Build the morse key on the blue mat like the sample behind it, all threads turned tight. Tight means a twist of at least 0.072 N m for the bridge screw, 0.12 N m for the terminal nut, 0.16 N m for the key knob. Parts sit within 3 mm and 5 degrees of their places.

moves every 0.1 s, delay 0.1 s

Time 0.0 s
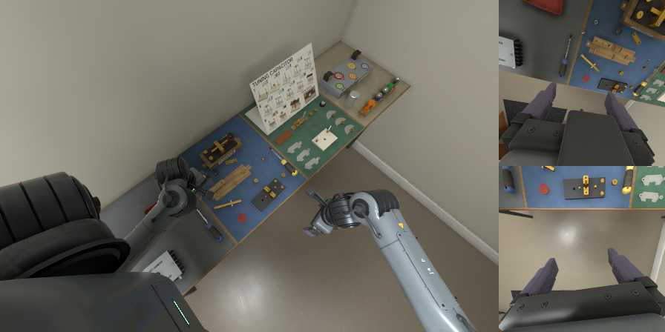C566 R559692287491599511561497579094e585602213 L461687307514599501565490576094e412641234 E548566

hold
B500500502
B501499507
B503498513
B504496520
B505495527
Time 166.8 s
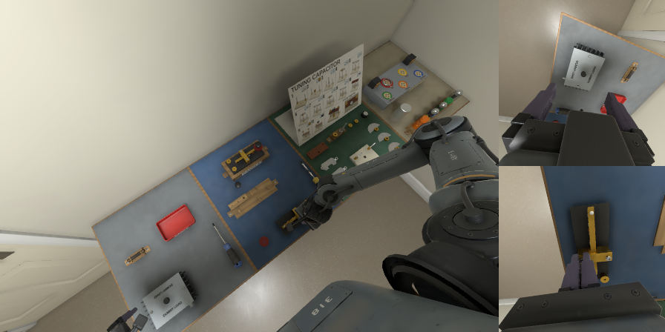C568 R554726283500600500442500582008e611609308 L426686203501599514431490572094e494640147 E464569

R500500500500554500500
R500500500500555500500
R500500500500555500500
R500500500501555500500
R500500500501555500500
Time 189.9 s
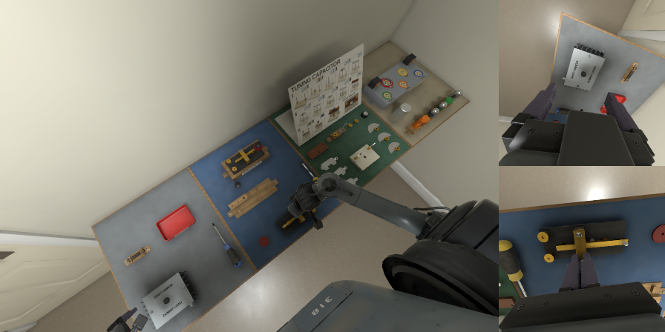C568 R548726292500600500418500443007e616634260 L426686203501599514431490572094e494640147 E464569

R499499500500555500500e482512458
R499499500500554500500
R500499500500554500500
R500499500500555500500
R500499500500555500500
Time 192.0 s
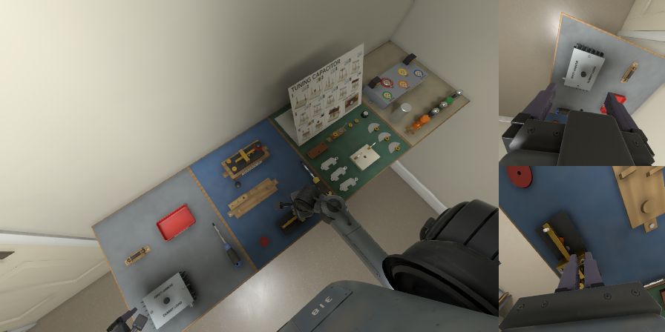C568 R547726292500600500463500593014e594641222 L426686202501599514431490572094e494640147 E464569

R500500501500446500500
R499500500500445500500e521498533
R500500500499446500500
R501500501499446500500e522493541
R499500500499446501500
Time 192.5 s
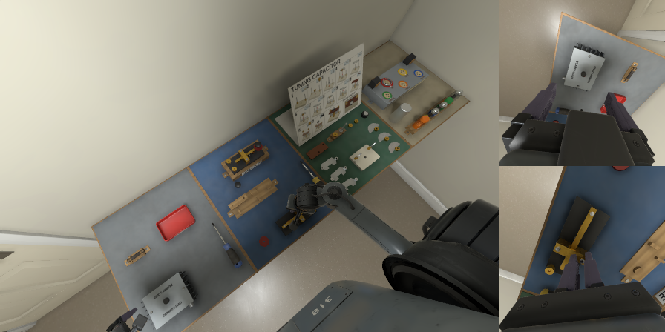C568 R547726292500600500401500516014e606640238 L426686203501599514431490572094e494640147 E464569

R500500500500446500500
R500500500500446500500
R500500500499446500500
R500500501499446500500
R500500500500446501500
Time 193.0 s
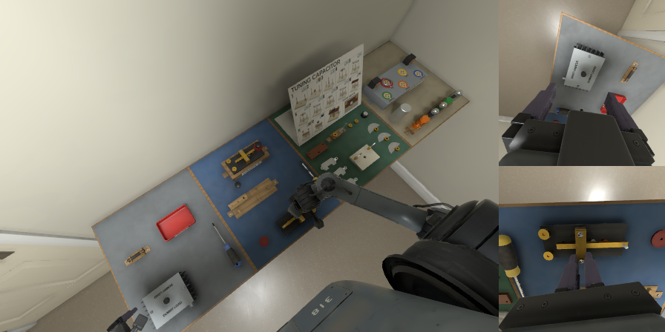C568 R547726292501600500437500423014e616634262 L426686203501599514431490572094e494641147 E464569

R500500500500446501500
R500500500499446500500
R500499500499446500500
R500500500500445500500
R500500500500445500500
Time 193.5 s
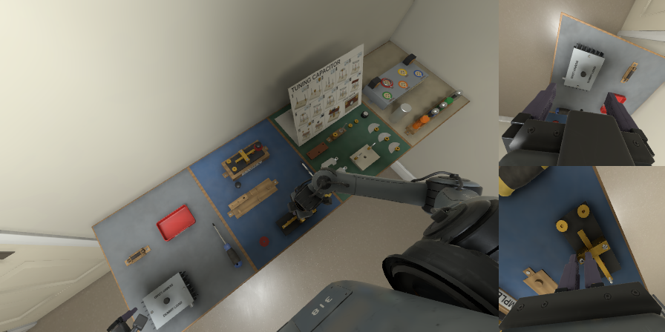C568 R548726292500600500535500406014e618626281 L426686203501599514431490572094e494640147 E464569

R499500500500446500500
R500500500500446501500
R500500500500446501500
R500499500500445500500
R499499500500445500500
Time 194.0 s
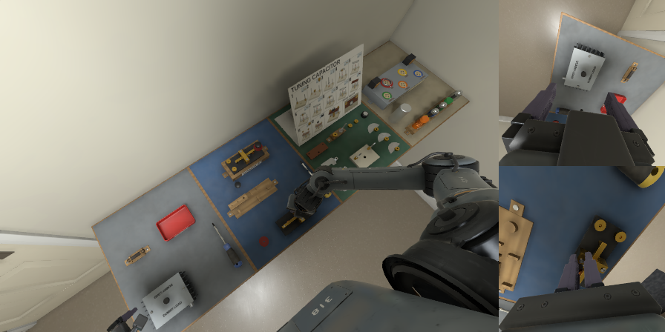C568 R548726292500600500599500483014e616621292 L426686203501599514431490572094e494640147 E464569

R500500500499446500500
R501500500500446500500
R500500500500445500500
R499500500500445500500
R500500500500446500500
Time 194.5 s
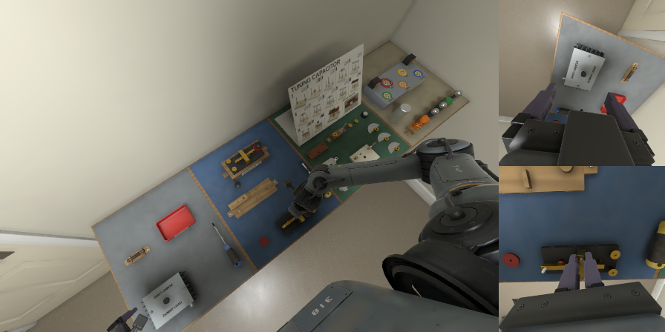C568 R547726292500600500564500577014e613617300 L426686203501599514431490572094e494640147 E464569

R501500500500446500500
R500500500500445500500
R499500500499445500500
R500500500499445500500
R501500501500458500500
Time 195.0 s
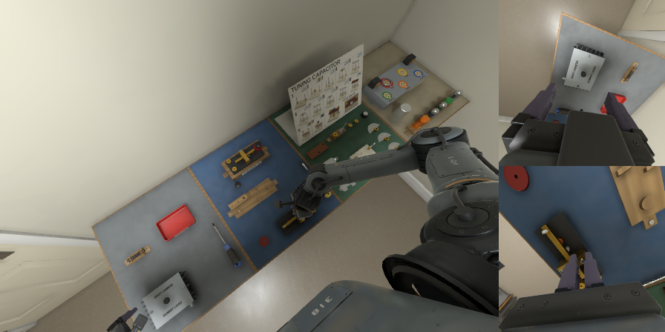C568 R547726292500600500465500594014e610614305 L426686203501599514431490572094e494640147 E464569

R500500500500480500500
hold
hold
hold
R500500500500500500485
hold
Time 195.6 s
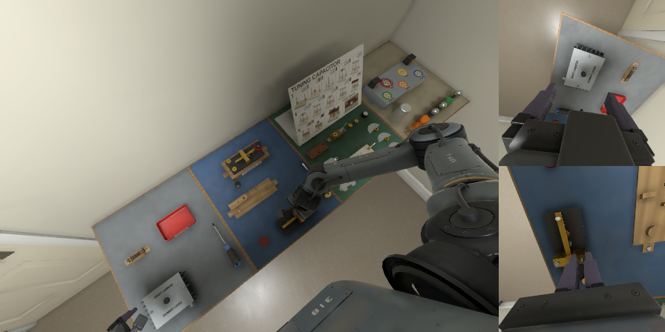C568 R548726292500600500440500580014e609612307 L426686203501599514431490572094e494640147 E464569

hold
hold
hold
hold
R500500500500513500500
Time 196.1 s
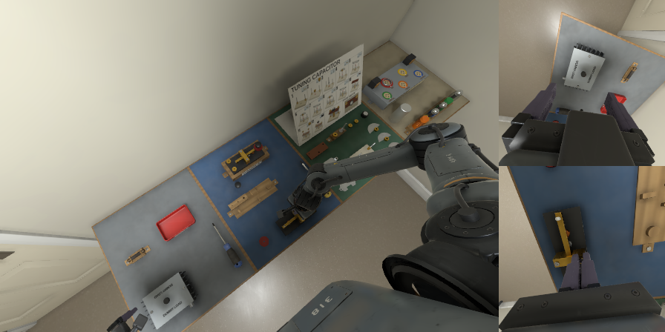C568 R548726292500600500440500580007e609613307 L426686203501599514431490572094e494640147 E464569

R500500500500535500500
R500500500500550500500
R500500500500554500500
R500500500500554500500
R500500500500554500500
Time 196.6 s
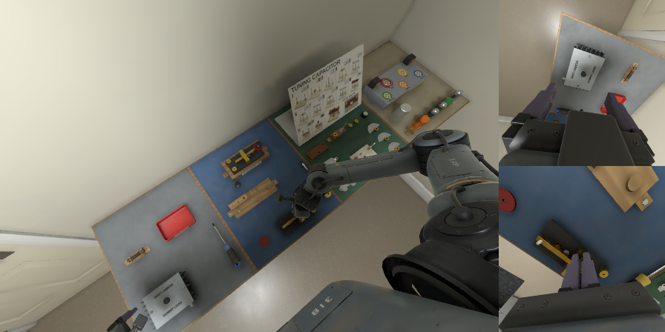C568 R547726292500600500513500599007e611614304 L426686203501599514431490572094e494640147 E464569

R500500500500555500500
R500500499500555500500
R500500499500555500500
R500500499500555500500
R500500499500554499500e506509484
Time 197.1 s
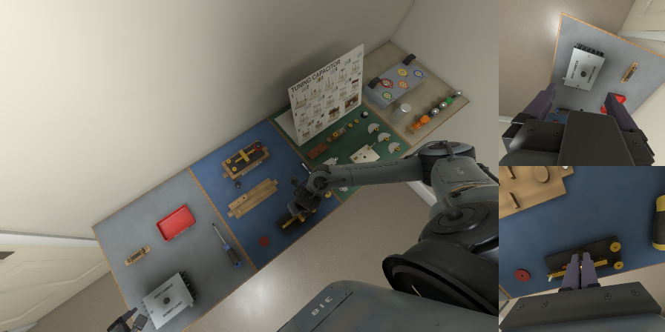C568 R548726292500600500592500538007e614617298 L426686203501599514431490572094e494641147 E464569

R500500499500554499500
R500500499500555500500
R500500499500555500500
R500500499500554500500
R500499499500554500500
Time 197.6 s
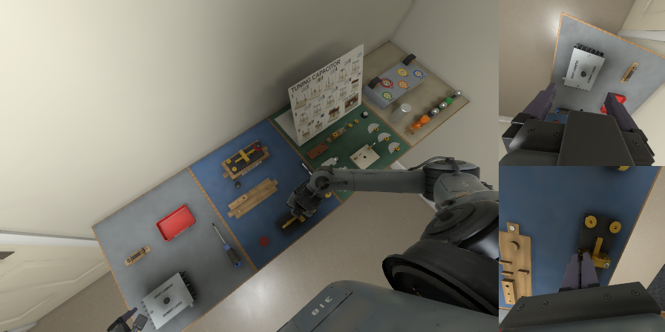C568 R548726292500600500579500439007e617622289 L426686203501599514431490572094e494640147 E464569

R500499499500555500500
R499499499500555500500
R499499499500554500500
R499499499500554500500
R499499500500555500500
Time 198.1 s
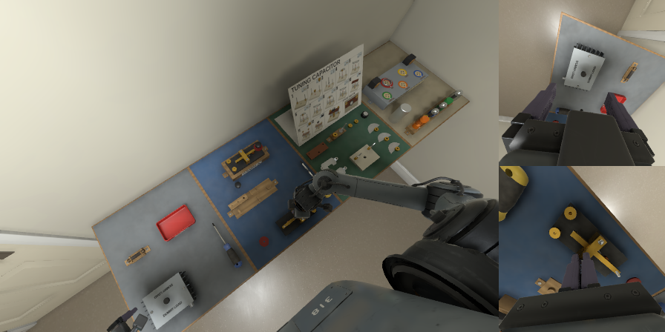C568 R548726292500600500488500401007e618628277 L426686203501599514431490572094e494641147 E464569

R499499500500555500500
R499499500500555500500
R499499500500554500500
R499499500500554500500
R499499500500554500500
